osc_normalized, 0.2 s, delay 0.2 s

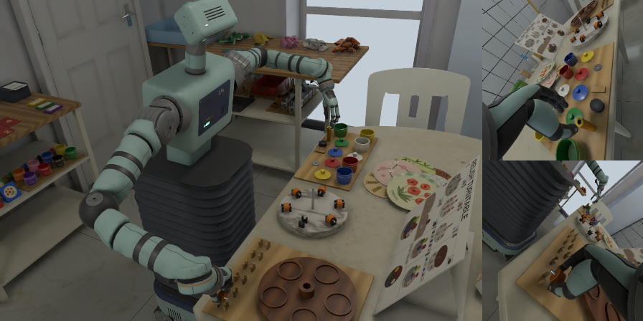R 388 -457 799, 0 0 -100, 3 100 0, 12, tips 13 21 104, 13 55 105, 6 36 58. L 359 450 861, 0 0 -100, -79 62 0, 32, tips 13 -18 104, 20 -62 105, 5 -62 105. Base. Camera 819 -1021 1637, -44 72 -53, 87 48 -7

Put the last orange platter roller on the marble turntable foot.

[0.041, 0.201, 0.047, 0.005, -0.002, -0.217, 1.00, 0.000, 0.000, 0.000, 0.000, 0.000, 0.000, 0.000, 0.000, -0.006, 0.000, 0.000, 0.000, 0.000, 0.000, 0.000, 0.21, 0.000, 0.000, 0.000, 0.000, 0.000, 0.000, 0.000, 0.000, 0.000, 0.000, 0.000, 0.000]
